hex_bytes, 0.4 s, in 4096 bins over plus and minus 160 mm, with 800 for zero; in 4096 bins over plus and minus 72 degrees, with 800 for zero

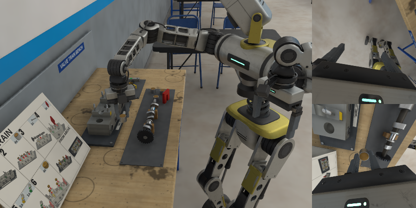R -159 617 977, 1 100 -1, 95 0 31, 28. L 309 453 653, 0 100 0, -46 0 89, 110. Base. Camera 745, -2 50 86, 100 4 0

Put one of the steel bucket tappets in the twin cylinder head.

B46490816804801945D1B800800800800800800000800800800
